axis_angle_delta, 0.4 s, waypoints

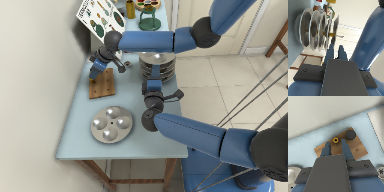R 682 -296 894, 59 -10 -80, -17 -99 0, 33. L 399 -225 964, -8 -100 2, 1 1 100, 16. Base. Camera 414 275 1442, 5 -61 -79, -100 0 -6

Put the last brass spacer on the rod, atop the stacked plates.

right position: 1.8 -0.2 -2.4; rotation: 0.05 0.28 -0.96 0.6
left rotation: -0.92 -0.21 0.33 0.9
base: 0.0 0.0 0.0
